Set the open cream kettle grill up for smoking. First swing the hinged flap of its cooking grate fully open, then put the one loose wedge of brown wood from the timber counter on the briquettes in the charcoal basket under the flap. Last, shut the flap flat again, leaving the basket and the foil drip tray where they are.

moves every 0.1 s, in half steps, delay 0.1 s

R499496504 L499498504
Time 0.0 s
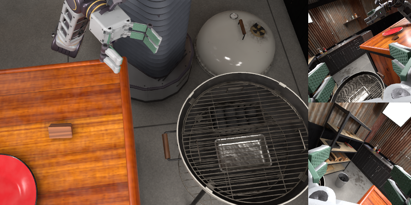C566 R489656349564507424428472437112e415741423 L564674464467507406407516534112e584756569

R499492504 L499492504
R499478504e500480498 L499478504e500482498
R499460504e500464500 L499462504e500464500
R499446504e498450498 L499448504e502452498
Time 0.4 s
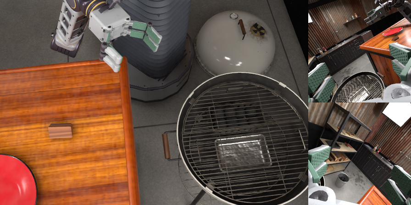C566 R489652349564507424428472437112e415737422 L564669464467507406407516534112e585752569

R499444504e499448494 L499446504e506452493
R499448504e499452496 L499450504e503454495
R499456504e500458500 L502456502e500458500
R499464504e501466506 L502464502e495464505
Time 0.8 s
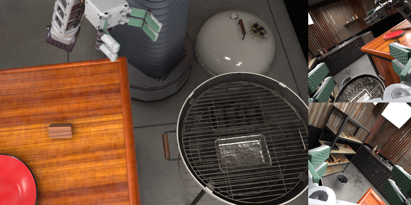C566 R489641349564507424428472437112e415726421 L564659464467507406407516534112e586742568

R501476504e502476511 L499478504e490474510
hold
R499498504 L499498504
hold
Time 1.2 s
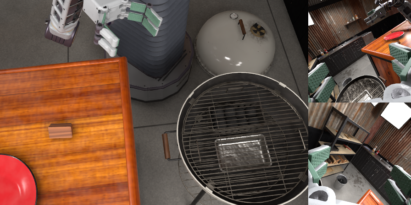C566 R489639349564507424428472437112e415723423 L564656464467507406407516534112e584738570

hold
hold
R508506510500498502500
R519518516501498506495
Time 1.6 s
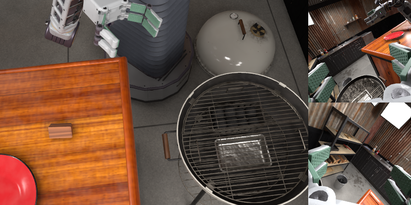C566 R490639350564507424428471436112e415724423 L564656464467507406407516534112e584738569

R532532523504498511500
R541542529505496513492
R552556534507494516500
R561568540508492520495
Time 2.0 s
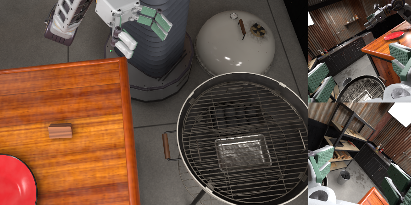C566 R499650355565516426433467434103e413724425 L564656464467507406407516534112e584738569

R564574543507492522500
R564574543507492522494
R564572543507492522500
R564572543508492520495
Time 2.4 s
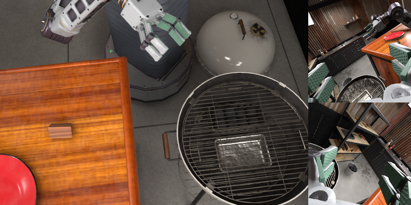C566 R513667363565531431443460428093e410722425 L564656464467507406407516534112e584738569

R564574543508492520500
R562572542507492522495
R562572542509490523500
R564572543510490521494
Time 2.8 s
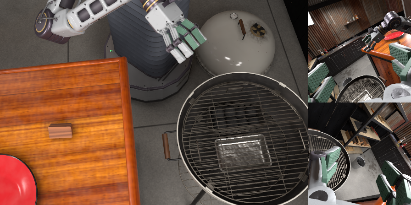C566 R527684372563545436454456423084e409716420 L564656464467507406407516533112e584738569

R559566540508492518500
R553558536506494518500
R550556534506494518496e539482462
R550558535506492518500e553508473
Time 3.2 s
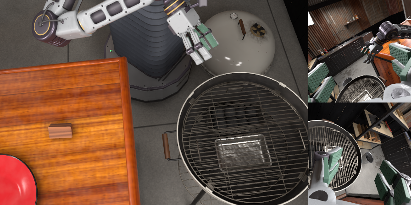C566 R539698379558557441464454419074e415708410 L564656464467507406407516533112e584738569

R553560536507492516495e564522481
R557566539508492518500e572532487
R559572540508492520494e579538493
R561576540508492520500e580540499
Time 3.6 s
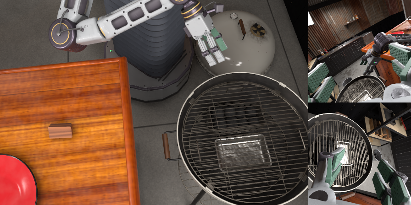C566 R551714387551568448475454415064e430715408 L564656464467507406407516533112e584738569

R559578540508492520495e579540505
R557578539508490520500e576536510
R555580539508492520495e572526510
R553580538508492520500e566506498
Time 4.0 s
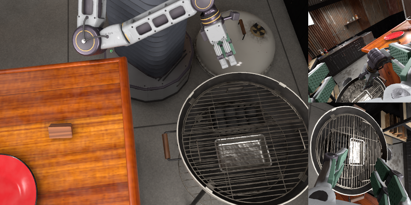C566 R564732395542578455487456411055e446722409 L564656464467507406407516533112e584738569

R550582535508492520495e562500495
R546586533508492520500e561496495
R543590530508492520495e561502503
R537590527508492520500e557508511
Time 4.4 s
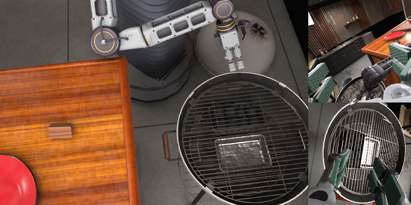C566 R575752401531587461499459409045e460722409 L564656464467507406407516533112e584738569

R531592525508492520496e554500506
R521580517506494518500e544498506
R512566511505496513500
R505550507504496509500
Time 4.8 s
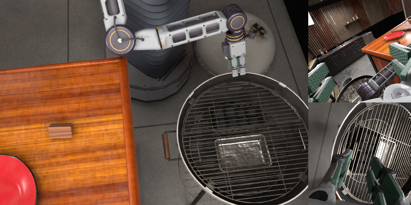C566 R581770405520592466509464407042e469723411 L564656464467507406407516533112e584738569

R499534504505496507500
R500514502
hold
hold
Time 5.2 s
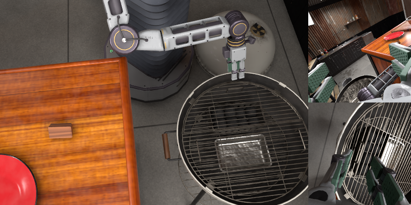C566 R581775405517593468511466407042e471723412 L564656464467507406407516534112e584738569

hold
hold
hold
R498494502
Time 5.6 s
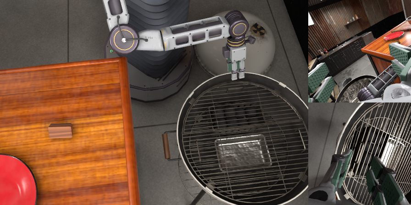C566 R581775405517593468511466407042e471723412 L564656464467507406407516534112e584738569

hold
hold
R498500500500500500493
R501518494500502500500
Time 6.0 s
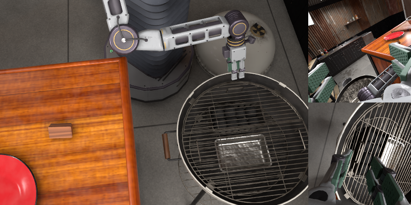C566 R581775405517593468511466407038e470723412 L564656464467507406407516534112e584738569

R507540487500502500488
R511558480498502500500
R511566478498504500500e519504508
R510560482e520494500
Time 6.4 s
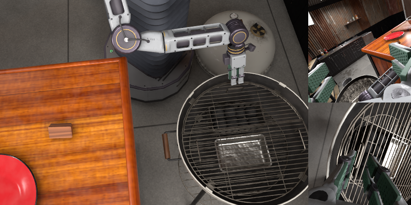C566 R583788401516593467509466407026e473725414 L564656464467507406407516533112e584738569

R508548481e518494502
R505536487500500498500
R504524493
R500510498
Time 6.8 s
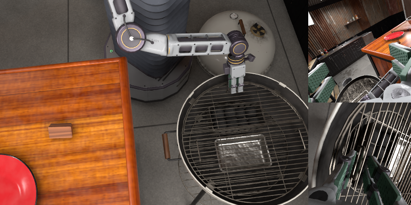C566 R585797397517593468509466406026e476724415 L564656464467507406407516534112e584738569

hold
hold
R500498500500500500474
hold
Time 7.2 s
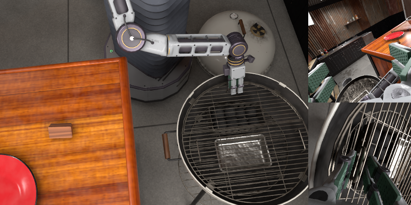C566 R585797397517593468509466406025e476725415 L564656464467507406407516534112e584738569

R500496502
hold
hold
hold
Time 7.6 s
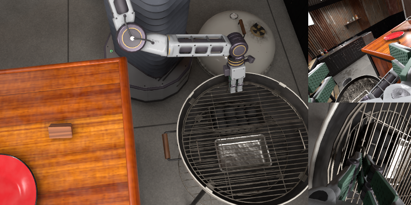C566 R585797397517593468509466406005e476725415 L564656464467507406407516534112e584738569

hold
hold
R498484500
R498472498502500498500
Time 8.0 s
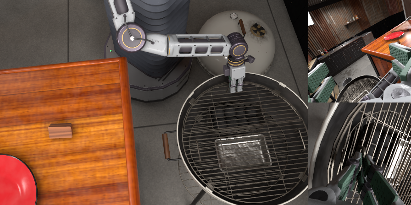C566 R585797397517593468509466406005e476724415 L564656464467507406407516534112e584738569

R500458492504500499500
R501448486504502501500
R501438476506502501500
R501432466506502501500
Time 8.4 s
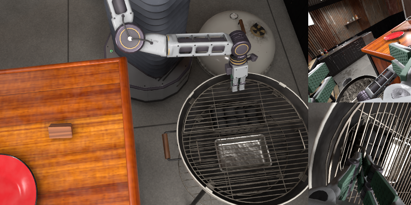C566 R585787394517595472510470405005e475721411 L564656464467507406407516534112e584738569

R504430456506502501500
R503436449506502501500
R505440442506502499500
R504446435506502499500
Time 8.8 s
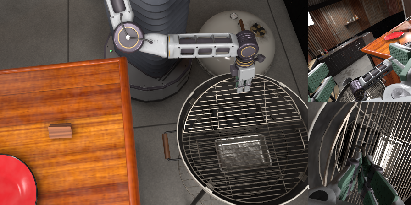C566 R586773384516596478510476403006e476715407 L564656464467507406407516534112e584738569

R503454431506502501500
R503464429508502502500
R505472423508504502500
R503478421506504501500
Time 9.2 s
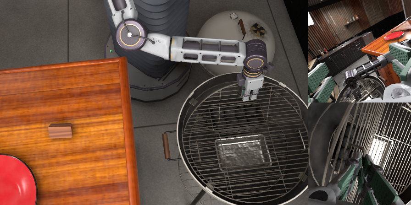C566 R588764369516598485510483402006e481708405 L564656464467507406407516533112e584738569

R503488421506502501500
R503494423506504501500
R501500431504504501500
R500504445502504502500
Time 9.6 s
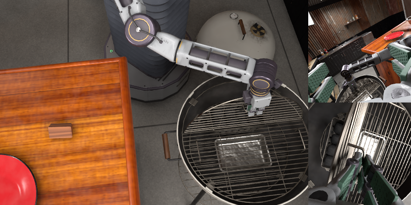C566 R589762353516598491511489401006e490702405 L564656464467507406407516533112e584738569

R499506459502504502500
R498506473502504502510
R495502487500504502508
R495500497
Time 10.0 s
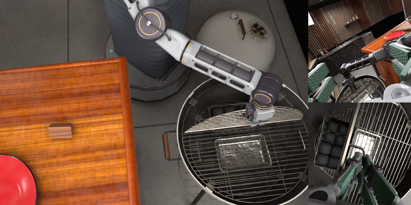C566 R590763346515599493510491401014e497698407 L564656464467507406407516534112e584738569

hold
R497494503
R495484503
R493470503
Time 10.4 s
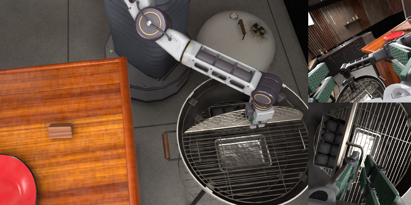C566 R589762346514599492509491401014e496698407 L564656464467507406407516534112e584738569

R492456498496500499500
R492446498494500499504
R489430504492500500500e482494488
R488424516490500500515
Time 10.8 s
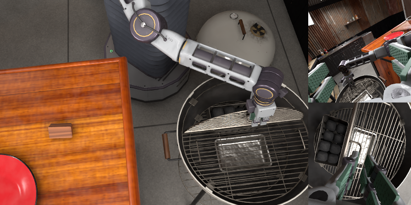C566 R588751346515598488509486401018e491697403 L564656464467507406407516534112e584738569

R494450538484500499500
R499482559482500500500
R505512552480500500500
R507532522478500497500
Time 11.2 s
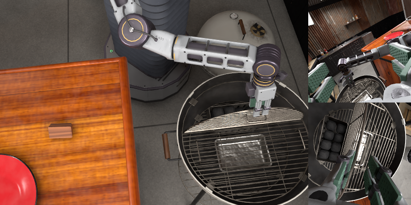C566 R588746355516595474509472404031e483700401 L564656464467507406407516534112e584738569

R507542495482500498500
R507536479490500500500
R506520471
R503508468
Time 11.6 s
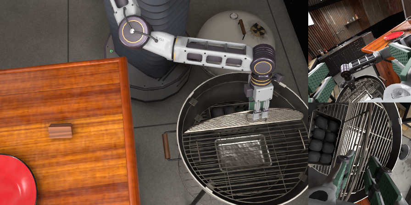C566 R590754351516593466508464407031e484702402 L564656464467507406407516534112e584738569

R499502465
R501502467
R503502470
R502502472
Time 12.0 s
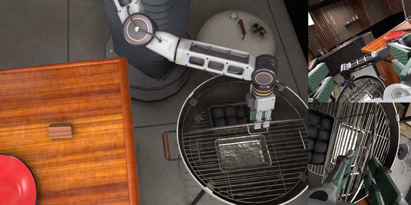C566 R590755343516593466508464407031e488700403 L564656464467507406407516534112e584738569

R501504476
R500504480
R499500485
hold
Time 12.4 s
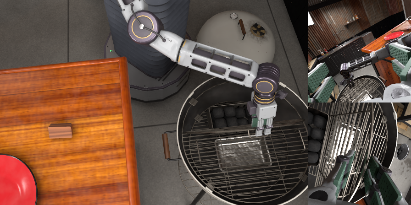C566 R591757338517593466508465407031e491699404 L564656464467507406407516533112e584738569

hold
hold
R493486503
R490470508498498500500
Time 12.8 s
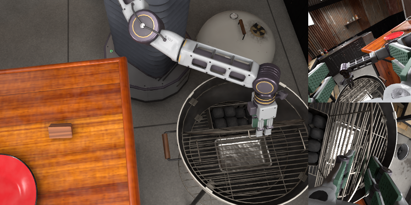C566 R590756338517593466508465407031e491699404 L564656464467507406407516534112e584738569

R482452517498496500500
R471438522500494502506
R454426525499488506500
R437422525500480510509e442488477
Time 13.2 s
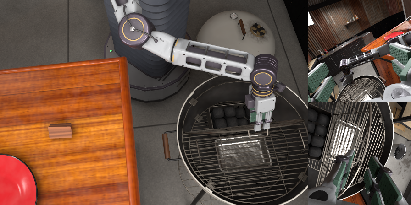C566 R584744342517592466514463408037e480697399 L564656464467507406407516534112e584738569

R422428520499476512500e431488479
R413438516499476512505e427486480
R406448510499476512500
R402458507499476512505
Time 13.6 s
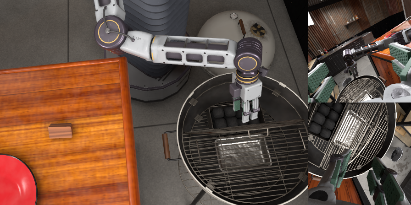C566 R566731345516593467533464413046e462694394 L564656464467507406407516534112e584738569

R399464504501476513500
R397468502501476513506
R394474499499476512500
R392478499499476512505
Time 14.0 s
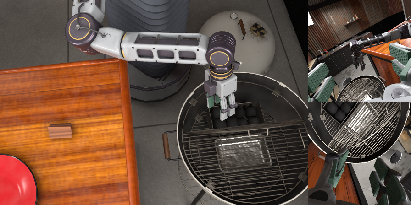C566 R544724345514594469551466421056e441688393 L564656464467507406407516534112e584738569

R394480497499476512500
R394482497499476512505
R392484497499476512500
R395484495500478510505
